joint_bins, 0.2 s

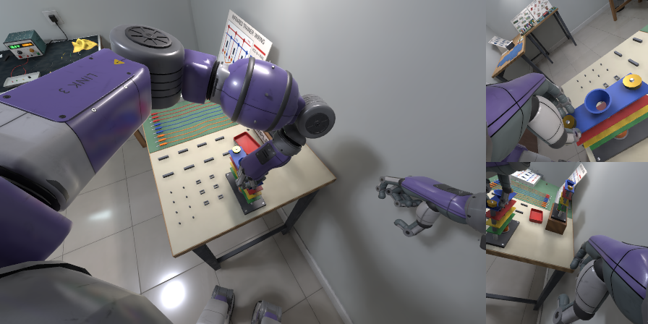R joints 26 93 -39 133 67 -32 28, 327 -248 202, -7 16 -98, 91 42 0, 30, tips 16 16 107, 16 78 108, 6 44 74, -10 40 66. L joints 96 12 -107 91 102 -105 -150, 346 58 167, 0 0 -100, 64 -77 0, 27, tips 19 -25 124, 25 -67 125, 6 -69 125, -10 -42 58. Torso joints 522. Base. Camera 94 20 605, 56 16 -82, 27 -96 0

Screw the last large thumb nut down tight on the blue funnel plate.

128 128 128 128 128 128 128 80 128 128 128 128 128 128 128 128 128 128 128 128 129 128 129 129 129 127 128 87 126 126 128 127 128 128 128 129 128 128 129 130 128 128 128 128
